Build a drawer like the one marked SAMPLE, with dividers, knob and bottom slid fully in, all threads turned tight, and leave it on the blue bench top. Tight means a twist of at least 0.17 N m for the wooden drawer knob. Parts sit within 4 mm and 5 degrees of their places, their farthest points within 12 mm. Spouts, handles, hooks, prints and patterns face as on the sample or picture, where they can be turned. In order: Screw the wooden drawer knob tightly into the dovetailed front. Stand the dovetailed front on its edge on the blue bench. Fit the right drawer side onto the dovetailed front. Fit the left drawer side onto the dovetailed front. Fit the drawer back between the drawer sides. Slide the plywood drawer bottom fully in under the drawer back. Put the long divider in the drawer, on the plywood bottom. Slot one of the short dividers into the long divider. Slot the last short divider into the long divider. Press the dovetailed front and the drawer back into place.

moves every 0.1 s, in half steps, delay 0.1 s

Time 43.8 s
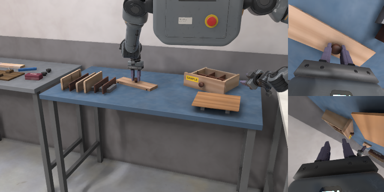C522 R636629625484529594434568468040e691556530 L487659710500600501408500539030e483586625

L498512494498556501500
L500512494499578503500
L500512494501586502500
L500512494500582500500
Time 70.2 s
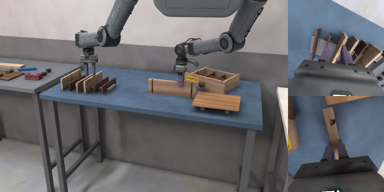C522 R555650660501600503469503405018e601570588 L416639676500600500402500522033e454563604

L477518501500518500500
L489514499501510502500
L497510499501506502500
hold
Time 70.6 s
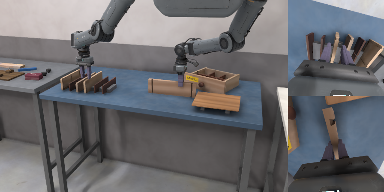C522 R555650660501600503469503405018e601570588 L412643676500600500406500534033e450561605

hold
hold
L500500500
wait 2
L500504500
L500510500
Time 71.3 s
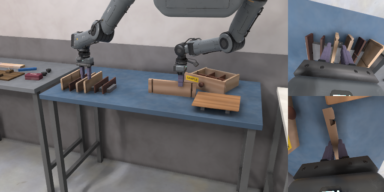C522 R555650660501600503469503405018e601570588 L412643677500600500406500534033e450561605

L499522498
L499532498
L501532497
L500522500
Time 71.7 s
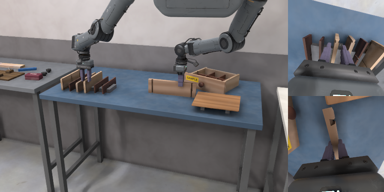C522 R555650660501600503469503405018e601570588 L412649676500600500406500534033e450559607

L499512498
L499504498
L499502498
L500500500500500500467
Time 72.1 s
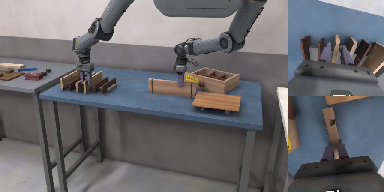C522 R555650660501600503469503405018e601570588 L412651676500600500406500534033e450559607

hold
hold
hold
hold
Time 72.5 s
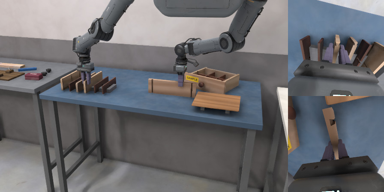C522 R555650660501600503469503405018e601570588 L412651676500600500406500534012e450559607

hold
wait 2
R501506497 L500490500
R501504497 L500478500
R501500497 L500458500
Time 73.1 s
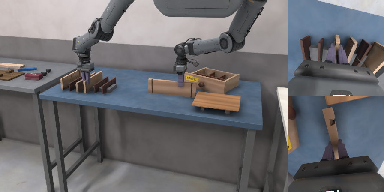C522 R555650660501600503469503405018e601570587 L412650676500600500406500534011e450560606

R501496497 L501440502501500497500
R502494499 L504432501499496498500
R501492502 L508430499500492500500
L516444499500486500500
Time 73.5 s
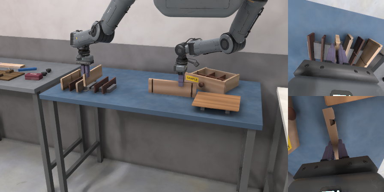C522 R555649660501600503469503405018e602571586 L413636676500600500405500532011e452563604

L525462498499478498500
R498502501 L533480498499470498500
L539492498500466500500
R500504500 L541498497500464500500
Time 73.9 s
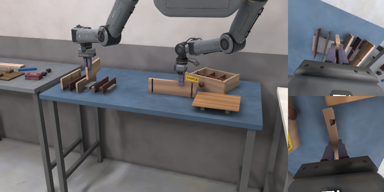C522 R555649660501600503469503405018e602571587 L419629676500600500401500513011e462568605

R501506502 L541498497500462500500
R501506502 L541498497500462500500
L541498497500464500500
L543498497500464500500
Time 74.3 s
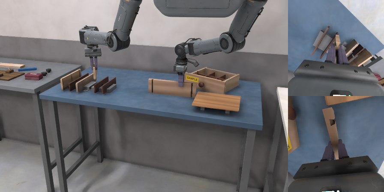C522 R555650660501600503469503405018e601570587 L428628675500600500401500484011e472572602

L543498497500462500500
L541498497500462500500
L541498497500464500500
L541496497500464500500
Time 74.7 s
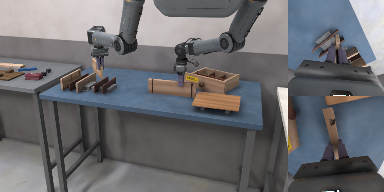C522 R555650660501600503469503405018e601570587 L438628674500600500410500456011e480575599

L541498497500464500500
L541498495502464499500
R501506497 L541498497502462499500
L541498497500462500500
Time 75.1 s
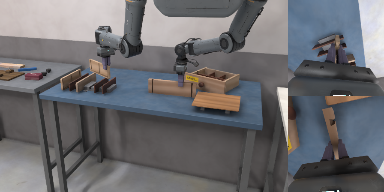C522 R555650660501600503469503405018e601570587 L447627673500600500426500433011e486578594

L541498497500464500500
L543498497500464500500
L541498495500464500500
L541500495500464500500
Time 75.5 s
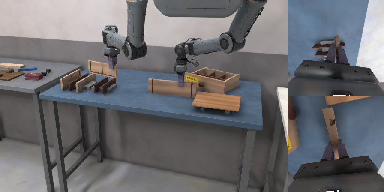C522 R555650660501600503469503405018e601570587 L456627672500600500449500414011e490579590

L541498497500462500500
L541498497500462500500
L541498497500464500500
L541500497500464500500
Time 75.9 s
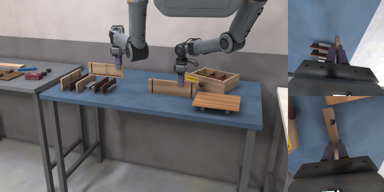C522 R555650660501600503469503405018e601570587 L466627672500600500476500403011e492580586

L541498497500464500500
L541498497500464500500
L541500495500462500500
L541500495500462500500
